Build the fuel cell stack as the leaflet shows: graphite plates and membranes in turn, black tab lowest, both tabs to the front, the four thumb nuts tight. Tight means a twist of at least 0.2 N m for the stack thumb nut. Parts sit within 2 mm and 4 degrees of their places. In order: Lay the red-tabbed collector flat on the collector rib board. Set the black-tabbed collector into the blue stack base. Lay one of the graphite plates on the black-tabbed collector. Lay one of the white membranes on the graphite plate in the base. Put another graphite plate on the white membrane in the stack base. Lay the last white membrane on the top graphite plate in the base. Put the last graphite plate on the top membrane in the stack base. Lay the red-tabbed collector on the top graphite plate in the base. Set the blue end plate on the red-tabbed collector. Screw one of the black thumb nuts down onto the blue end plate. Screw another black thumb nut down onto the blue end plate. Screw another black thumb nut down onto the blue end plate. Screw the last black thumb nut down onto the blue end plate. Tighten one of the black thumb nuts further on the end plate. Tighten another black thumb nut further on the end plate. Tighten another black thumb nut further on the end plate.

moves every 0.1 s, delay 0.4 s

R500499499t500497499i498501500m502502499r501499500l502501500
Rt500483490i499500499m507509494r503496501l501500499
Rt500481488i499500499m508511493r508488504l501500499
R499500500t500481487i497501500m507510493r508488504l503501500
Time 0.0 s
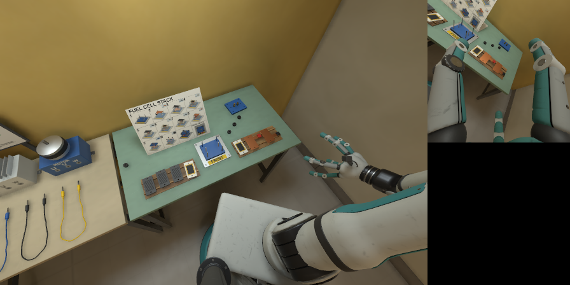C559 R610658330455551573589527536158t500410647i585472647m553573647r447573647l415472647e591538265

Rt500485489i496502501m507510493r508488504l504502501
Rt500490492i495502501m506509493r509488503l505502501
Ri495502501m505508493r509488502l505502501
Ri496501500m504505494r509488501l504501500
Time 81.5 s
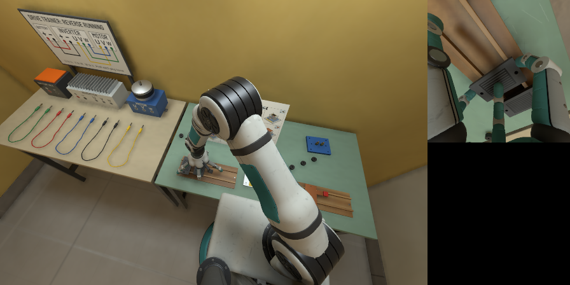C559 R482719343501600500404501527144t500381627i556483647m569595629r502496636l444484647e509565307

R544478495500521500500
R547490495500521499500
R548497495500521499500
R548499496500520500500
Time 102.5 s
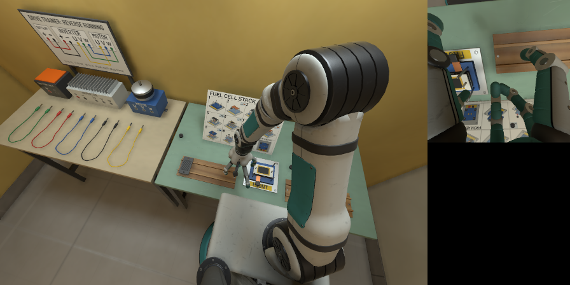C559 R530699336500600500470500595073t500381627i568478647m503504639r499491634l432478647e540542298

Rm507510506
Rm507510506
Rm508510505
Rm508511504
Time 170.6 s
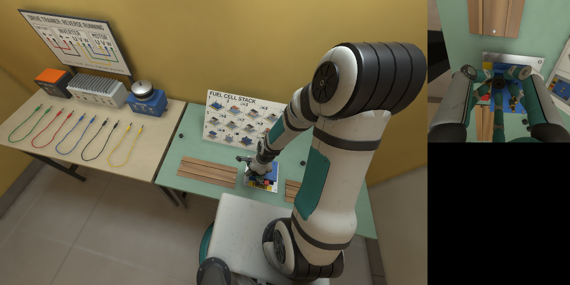C559 R552703329500600500583500555041t500472646i526491646m517523646r483523647l473491647e552543299

R500500501500446501500r502504501
R500500500500446501500
R501499499500447500500
R501499499500447500500
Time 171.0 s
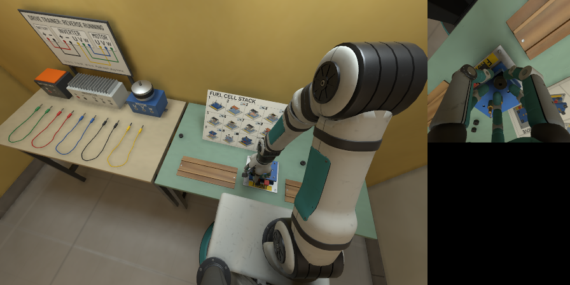C559 R552702328500600500520500598039t500471646i526491646m517523647r483519646l473491647e552542299

R501500499500447500500
R501500499500447500500
R500499500501446500500l497503500
R500500501501446500500l494503501
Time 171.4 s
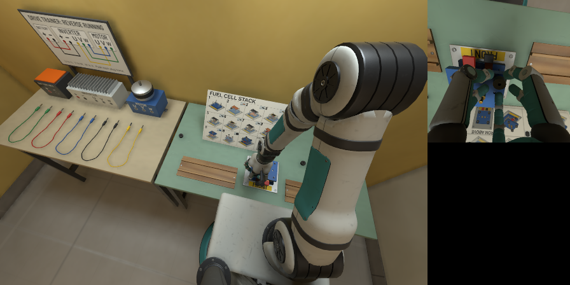C559 R552703329500600500444500583041t500471646i526491646m517523647r484523647l473491647e553542299

R501500499500447500500l498501500
R501499499500447500500
R501499499500446500500
R501499499500446500500
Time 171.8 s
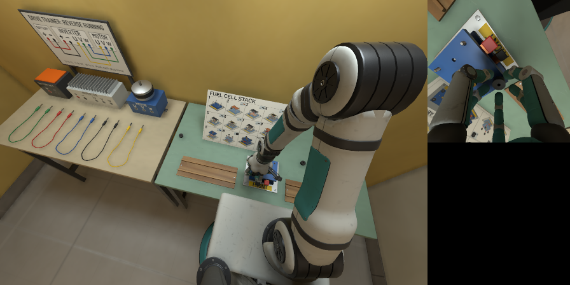C559 R552703329500600500402500518041t500471646i526491646m517523647r484523647l474491646e552542299

R501500498500447500500l500499500
R501502498501447500500
R501503499500454500500
R501502499500473500500
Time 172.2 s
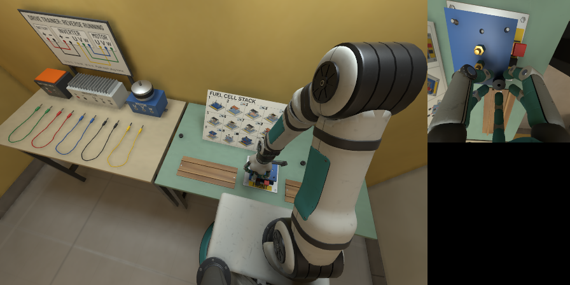C559 R552703329500600500418500442041t500471646i526491646m517523647r484523647l473492646e552543299

hold
hold
hold
R500500499t500502500i499500500m498497499r501497499l502501500
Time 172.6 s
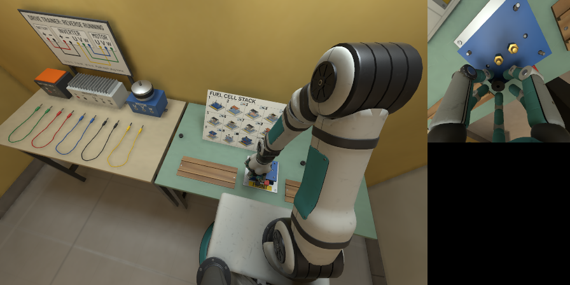C559 R552704329500600500470500404041t500471646i526491646m517523647r484523647l473491646e552543300

R500501499500501500500t500506500i495502500m496495499r503495499l505502500
Rt500509500i492503500r503496500l508503500
Rt500505500i496501500m497496500r503497500l505502500
R501499499500501500500t500505500i496501500m497497500r502497500l505502500
Ri497501500m497497500r503496500
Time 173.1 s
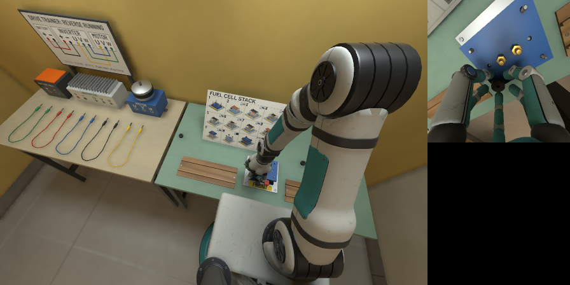C559 R552704329500600500478500402040t500472646i526491646m517522647r484523647l473491646e552543301

R501500499500503500500t500505497i492503496m496494496r504494496l508502496
R501500498500507500500t500510494i486505492m492489492r509488492l515504491
R501500499500524500500m493490493
R501500499500543500500i488504493m493491494r508488492l514504492
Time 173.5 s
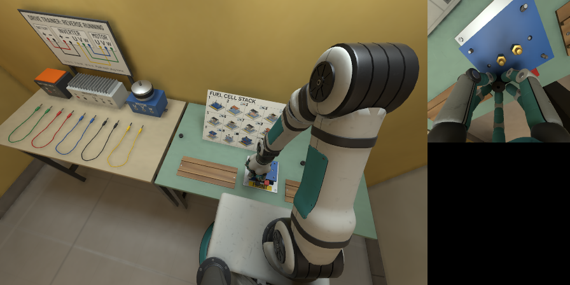C559 R552704329500600500477500403027t500480647i520493646m513517646r487518646l480494647e552544301

R501499499501552500500t500511494i485505491m491489492r509485490l517505490
R501499499501553500500t500513492i482507488m489485489r511482487l520506487
R501499499500553500500t500516491i479508486m487483487r513479485l524506485
R501499499500553501500m486483486
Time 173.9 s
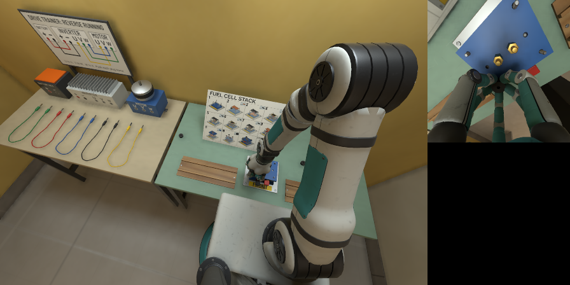C559 R552705329500600500461500408021t500482645i517494645m511514645r489517645l482495646e552544301

R501499499500553500500t500516491i478508486m486482486r513479485l524506485
R501499499500553500500
R501499499500552500500
R501499499500553500500t500514492i480509487m486484487r512480486l523505486
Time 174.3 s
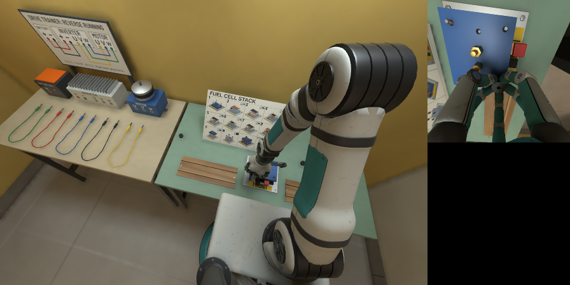C559 R552705329500600500407500462020t500483645i516494645m511514645r489516645l482495645e552544301

R501499500500553500500i481509487l522504486
R502499500500553500500m487485488l522504487
R502499500500553500500t500513492r511481487l521504487
R502499500500553500500
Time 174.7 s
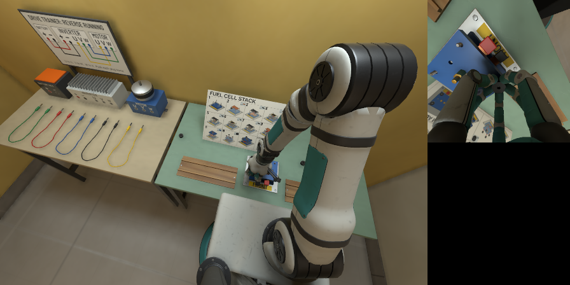C559 R552705329500600500408500539020t500483645i516494645m511514645r489516645l483496645e553544301

R502499500500552500500i481508488m487485489
R502499500501552500500
R502499499501553500500i481509487m487485488
R502499499500553500500t500514492
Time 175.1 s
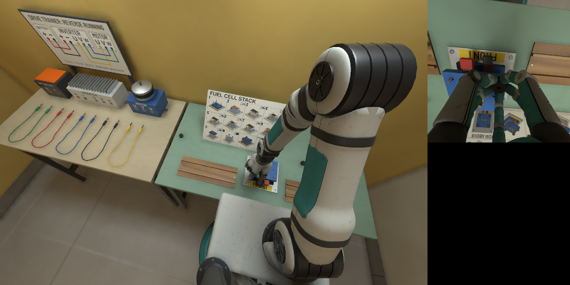C559 R552705329500600500463500593020t500483645i516494645m511514645r489516645l483495645e553544302

R502499499500553500500
R502499499500553500500
R503499499500553500500
R503499499500553500500
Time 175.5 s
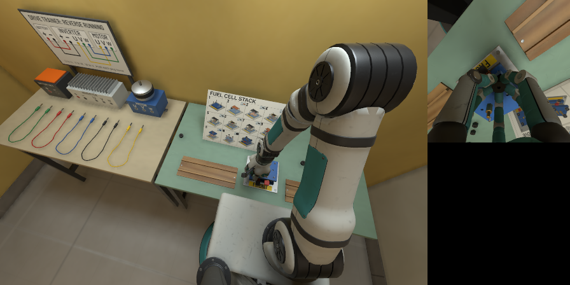C559 R552705329500600500539500592020t500483645i517494645m511514645r489516645l483495645e553544301

R502499498500553500500m488486489
R502499498500553500500
R502499498500553500500
R502499498500553500500
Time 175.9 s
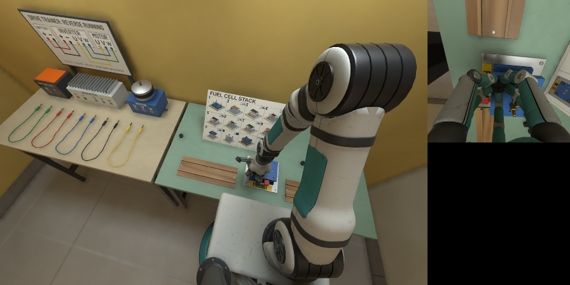C559 R552705329500600500593500537020t500482645i516494645m510514644r489515645l483494645e553544301

R502499498500553500500
R501499498500553500500
R501499498500552500500
R501499498500539500500
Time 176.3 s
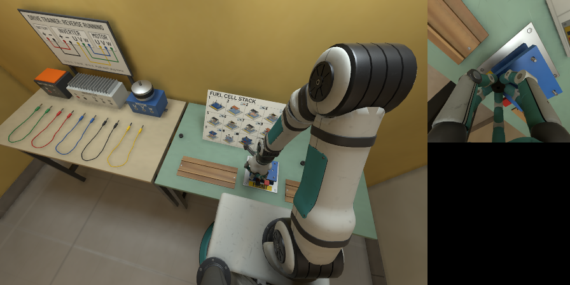C559 R552705329500600500592500460020t500482645i516494645m510514644r488515645l482494645e553544301

R501499498500518500500
hold
Rt500510495i488506493m494492495r508488492l515504492
Rt500511494i487507492m493490494r509487491l516505491
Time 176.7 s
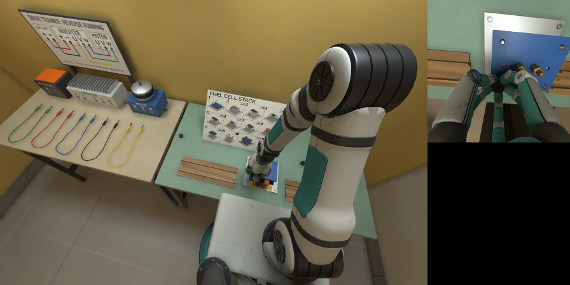C559 R552705329499600500545501411020t500482645i516494645m510514644r488515645l482494645e553544301

Rt500505497i493503496m496495497r505493496l508502496
R501498498t500500499i499500500m500499500r500499500l501500500
R501497498500499500500t500499500i501500500m500500499r499500500l500500499
R501496499500498500500m500501500l500500499
R501495499500484500500t500500499m500501499r500501499l500500499
R501494499500464500500t500499499i501500499m501501499r500501499l499500499
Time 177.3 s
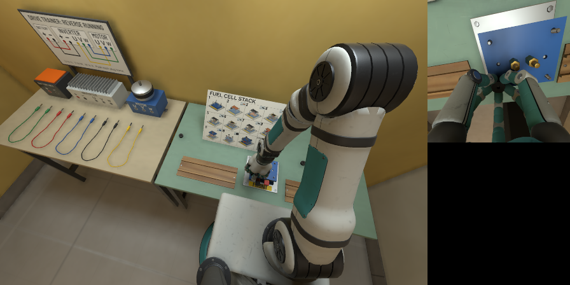C559 R552705329500600500521501402021t500482645i516494645m510515645r488516645l482494646e553544301

R501495499500451500500t500495500i505498500m504504500r498505500l495499500
R500497499500447500500t500493500i507498501m505505501r497505501l494499500
R500499499500447500500t500494501m504505502
R501500499500447500500t500497501i504499501l497499501
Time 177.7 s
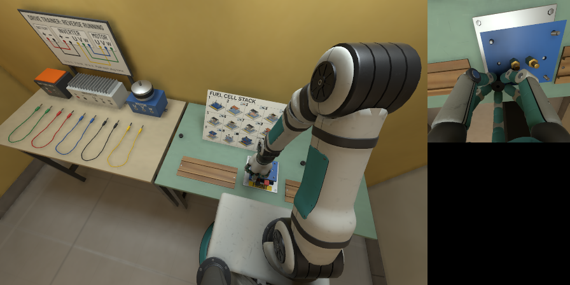C559 R552704329500600500531500405025t500480646i518494645m511516645r487517646l480493646e553543300

R501500499501447500500r499501501
R501499499501447500500i502499501m501501501
R501499500500447500500
R501499501500447500500m505502502
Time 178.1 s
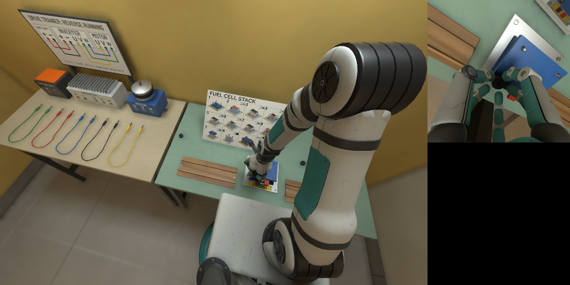C559 R552703329500600500583500444035t500474646i523492645m514520645r485521646l476492646e552543299

R501500499500447500500
R501499498500446500500m501501500
R500499498500446500500
R500499499500447500500
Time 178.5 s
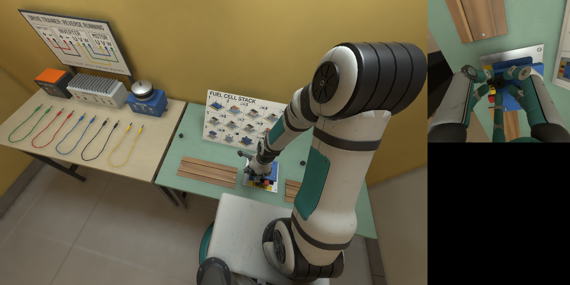C559 R552703329500600500596500529038t500472647i526491647m515521646r484522647l473491647e552543300

R501499499500447500500
R501500501500447500500r501504501
R501500500500447500500
R501499499500447500500
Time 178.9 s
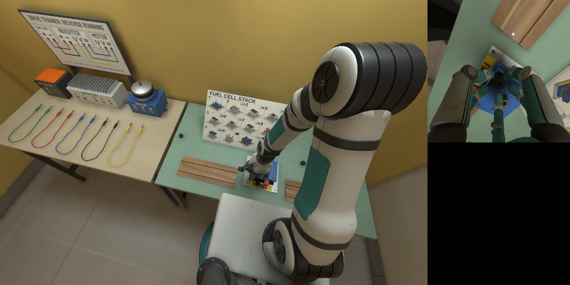C559 R552703329500600500546500589040t500472647i526491647m517523647r484522647l473491647e552543299

R501499499500447500500
R501499499500446500500
R500499499500446500500
R500499501500447500500
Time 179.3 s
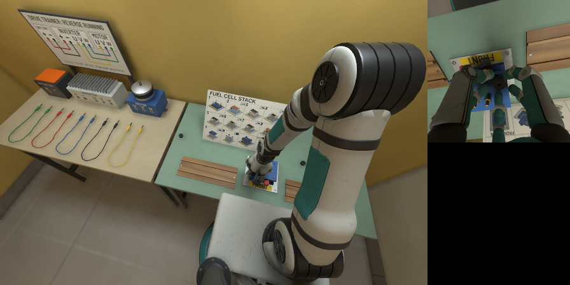C559 R552703329500600500470500595040t500472647i526491647m517523647r484522647l473491647e552543299

R501500501500447500500l495503501
R501500499500446500500
R501500498500446500500l499500500
R501499498500447500500l500499500
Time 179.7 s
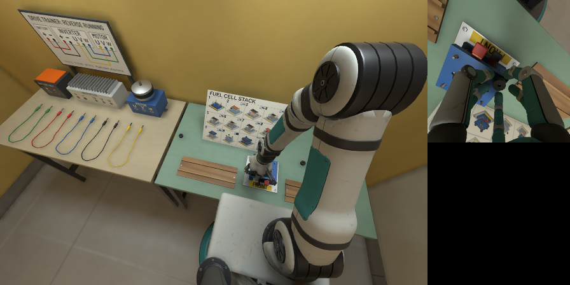C559 R552703329500600500411500546040t500472647i526491647m517523647r484522647l478489645e552542299

R501499499500447500500
R500500499501447501500
R500502499500447501500
R501503498500453500500
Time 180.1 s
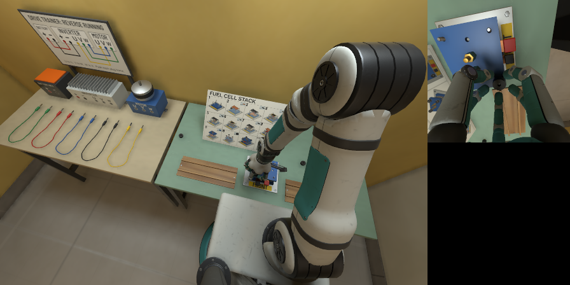C559 R552703329500600500402500478040t500472647i526491647m517523647r484522647l473492646e552543299

R501502499501473500500
R501500499501491500500
hold
hold
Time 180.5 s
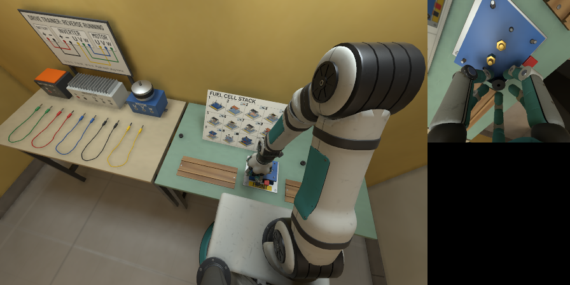C559 R552703329500600500455500411040t500472647i526491647m517523647r484522647l473491646e553543300

R500500499500501500500t500502500i498501500m498498500r502498500l502501500
R500501499t500505500i495502500m497496500r503496500l504502500
R501501499500501500500t500505500r503495500l504502500
R501500499500502500500t500505500i495502500m497496500r503495500l505501500
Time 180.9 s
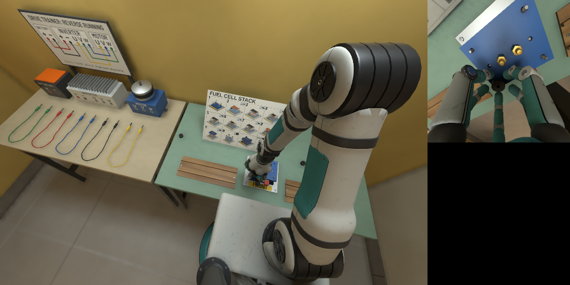C559 R552704329500600500479500402040t500472647i526491647m517523647r484522647l473491646e553543301

R501500499500503500500t500505500i495502500m497496500r503496500l505501500
R501500498500507500500m497496500l505501500
R501500498500525500500t500503499i495501498m497496498r503496498l504501498
R501500499500543500500t500506497i491503495m494492495r507491494l509503495
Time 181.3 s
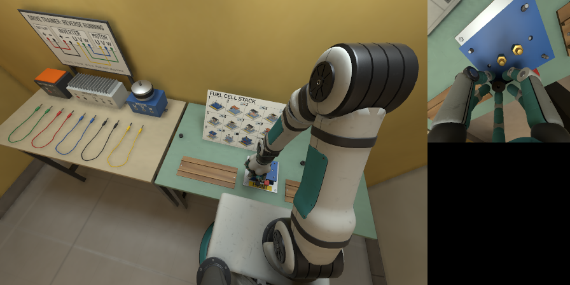C559 R552705329500600500477500403032t500476647i523493647m514520647r486519647l476493647e552544301

R501500499500551500500t500508496i490503494m493492494r507489493l510503494
R501499499500553500500t500508495i490503494m493492494r507488493l511503494
R501499499500553500500t500509495i489504493m492490493r507487492l512503493
R501499499500553500500t500510494i488504492m491489492r508485490l513504492
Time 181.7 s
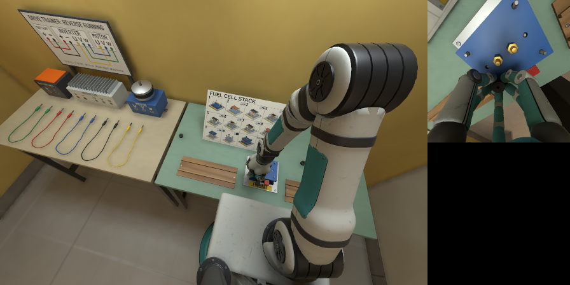C559 R552705329500600500460500408024t500480647i518494647m512516647r488517647l480494647e553544301

R501499500500553500500t500511494i486505491m490487491r510483489l515504491
R501499500500553500500t500512493i484505490m489486489r510482488l517505490
R501498500501553500500t500513492i483506489m488485488r511481487l518505489
R502498500501553500500r511480487
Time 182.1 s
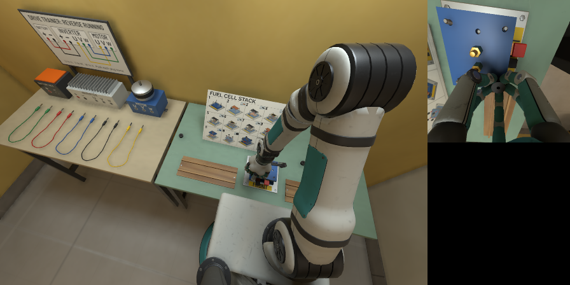C559 R552705329500600500408500462022t500481646i516495645m511515646r489516646l482494645e553544302

R502498500500553500500t500514492i482507488m487484488r511480486l519505489
R502498500500553500500i481507488m487483487r511479486
R502498500500553500500t500515491i480507487m486483486r511478485l520505488
R502498499500553500500
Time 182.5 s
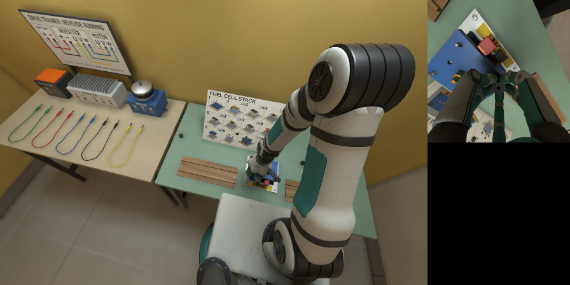C559 R552705329500600500408500539021t500482645i516495645m511515645r490516646l482494645e553544302

R502498499500553500500r510478485l519505488
R502498499500553500500
R502498499500553500500
R502498499500553500500
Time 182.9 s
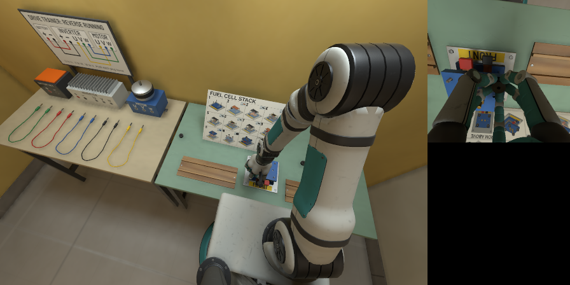C559 R552705329500600500462500593021t500482645i516495645m511515645r491516646l483494645e553544302

R502498499500553500500
R502498498500553500500
R502498498500553500500t500516490i480508486r511478485l520507487
R502498498500552500500
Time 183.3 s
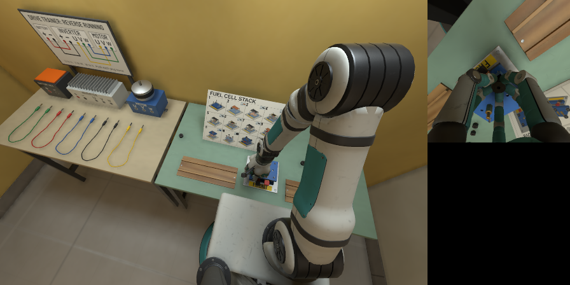C559 R552705329500600500539500592021t500482645i516495645m511514645r490515646l483494645e553544302

R502498498500552500500t500517490i479509486m487483487
R502498498500553500500m487482486r511477484
R502498498500554500500t500518489i479509485m486483486l522507486
R502498498500553500500
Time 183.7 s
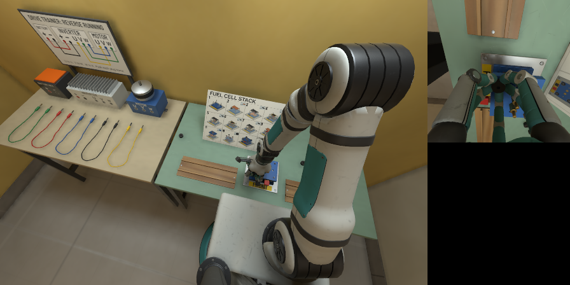C559 R552705329500600500593500537020t500481645i516494645m511514645r490515646l483494645e553544302

R501498498500553500500
R501498498500553500500
R501498498500553500500
R501498498500539500500
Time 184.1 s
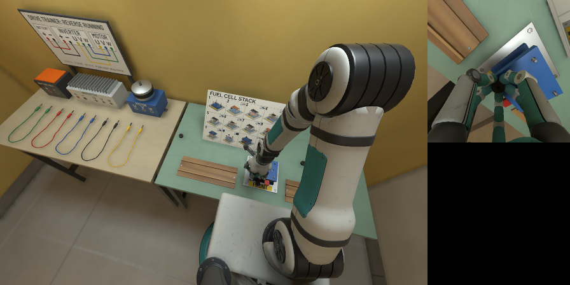C559 R552705329500600500592500460020t500481645i516494645m511514645r490514646l483493645e553544302

R501498499500518500500
hold
Rt500512494i487506492m492489493r506483490l514505492
Ri488506493r508485491
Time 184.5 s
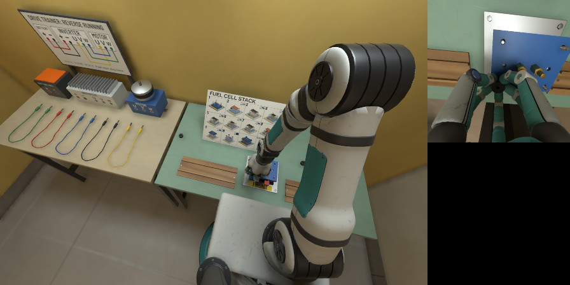C559 R552705329500600500537500407020t500481645i516494645m510514645r490515646l482494645e553544302

R501495499t500506497i494503497m496495497r503492496l507502497
R501490499t500500499i499500500m500499500r501500500l501500500
R501481499t500500499i500500499m500500499r500500499l500500499
R501471499t500500499i500500499m500500499r500500499l500500499
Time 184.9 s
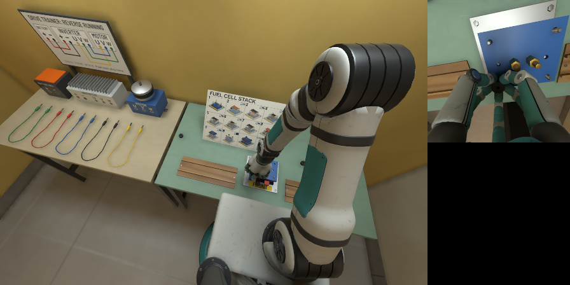C559 R552705329500600500522500402020t500481645i516495645m510514645r489515646l482493645e553544302

R504475499500493500500t500498501i503499500m501502500r499501500l499500500
R509487501500483500500t500493501i508497501m504506501r495506501l494498501
R517496504500474500500t500492501i510497501m505508501r495507500l492498501
R527499507500469500500i508498502r496506501
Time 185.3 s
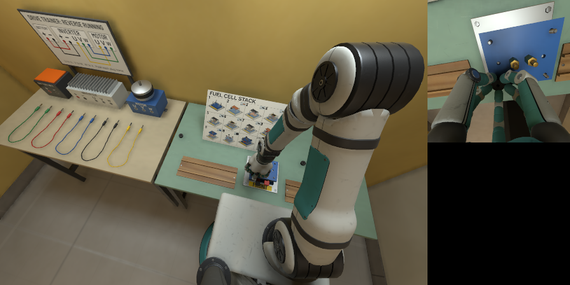C559 R552702328500600500522500402023t500480645i516494645m511515645r489516646l481493646e553542298

R537500510500466500500t500496500m503504501r497504500l495499500
R545500511500465500500t500498501i503499501
R550499512500465500500r499501500l499500500
R551499513500466499500
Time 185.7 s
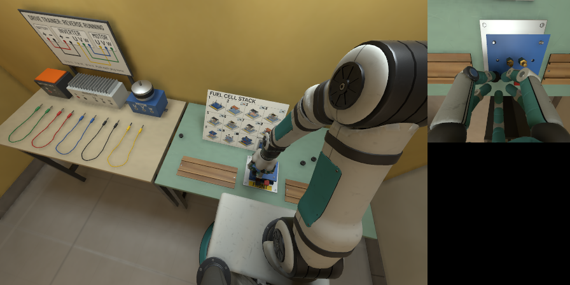C559 R556695330500600500543500410033t500475646i522492645m514519645r486519646l477492646e555538292

R551499513501466499500
R551499513501465499500
R551500513500465499500
R551502513500465499500
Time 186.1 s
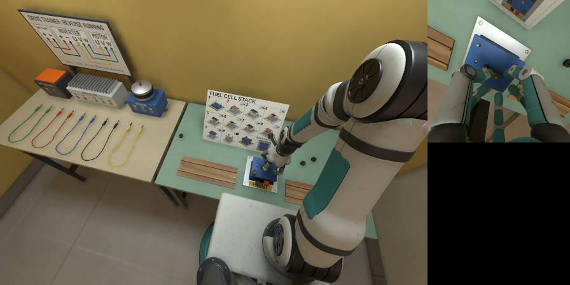C559 R574695335499600500582501442042t500471647i527491647m516523646r483523646l473491646e564540294

R550507513500465500500
R549515513500465500500
R545523512501465499500
R539530510501465499500
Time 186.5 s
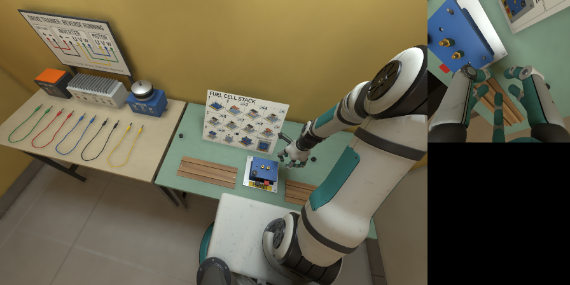C559 R595695341499600500599501490042t500471647i528491647m517523646r483523646l473491646e575544296

R529530507500468499500
R518527504500472499500
R509519502501481499500
R503510500501491499500
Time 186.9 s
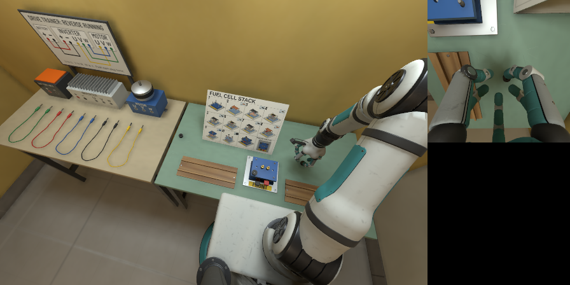C559 R616702347499600500591501541042t500471647i528491647m517523646r483523646l473491646e587553301

hold
R499500499500499500500
hold
hold
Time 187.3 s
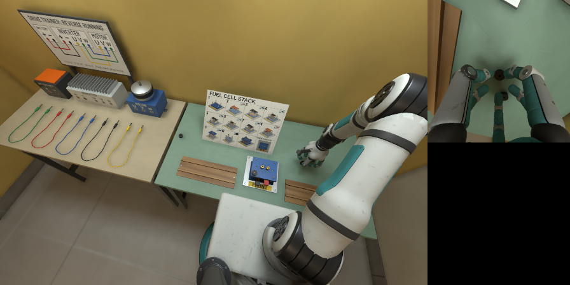C559 R625714349499600500568501573042t500471647i528491647m517523646r483523646l473491646e594563307

hold
hold
hold
R499499499
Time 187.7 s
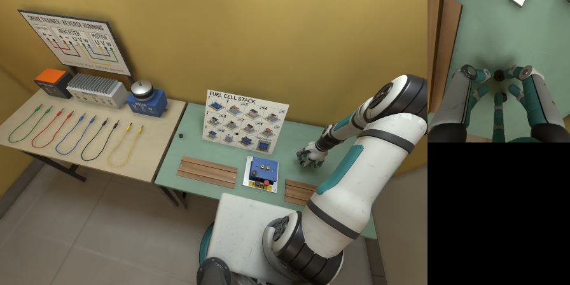C559 R625714349500600500566500575042t500471647i528491647m517523646r483523646l473491646e595564307

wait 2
R500501499
R499509500
R499517500
R499519500
R500516499
R500509499
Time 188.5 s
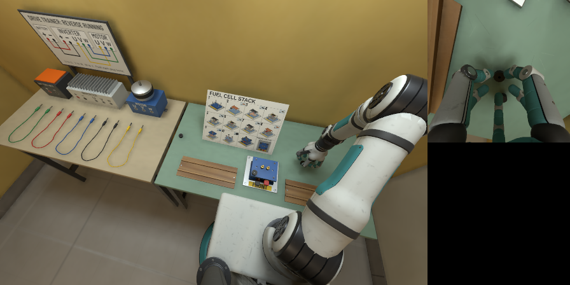C559 R625715349500600500566500575042t500471647i528491647m517523646r483523646l473491646e595564307

hold
hold
hold
Rt500504500i497501500m498498500r502498500l502501501
